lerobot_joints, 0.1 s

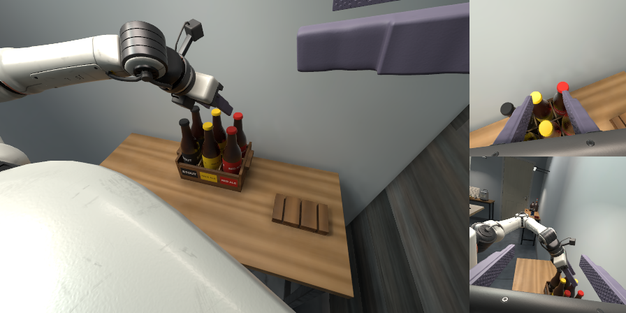R joints 64 -6 -15 109 -91 92 -13, 330 108 1333, -19 96 -22, 97 22 9, 128. L joints 54 91 -44 137 -118 73 59, 459 379 1077, 67 11 -73, 17 -99 0, 58. Torso joints 397. Base. Camera 132 51 1366, 53 44 -73, 63 -77 0
{"right_j1.pos": 63.6, "right_j2.pos": -5.7, "right_j3.pos": -14.9, "right_j4.pos": 109.4, "right_j5.pos": -90.7, "right_j6.pos": 92.1, "right_j7.pos": -12.5, "right_grip.pos": 100, "left_j1.pos": 54.2, "left_j2.pos": 91.0, "left_j3.pos": -43.6, "left_j4.pos": 136.5, "left_j5.pos": -118.2, "left_j6.pos": 72.9, "left_j7.pos": 59.2, "left_grip.pos": 46, "t1.pos": 396.8, "forward.pos": 0.0, "left.pos": 0.0, "turn_left.pos": 0.0}

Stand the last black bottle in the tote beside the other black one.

{"right_j1.pos": 63.7, "right_j2.pos": -5.7, "right_j3.pos": -14.9, "right_j4.pos": 109.3, "right_j5.pos": -90.6, "right_j6.pos": 92.1, "right_j7.pos": -12.6, "right_grip.pos": 100, "left_j1.pos": 57.2, "left_j2.pos": 77.5, "left_j3.pos": -44.7, "left_j4.pos": 134.9, "left_j5.pos": -123.5, "left_j6.pos": 81.3, "left_j7.pos": 59.1, "left_grip.pos": 46, "t1.pos": 396.4, "forward.pos": 0.0, "left.pos": 0.0, "turn_left.pos": 0.0}
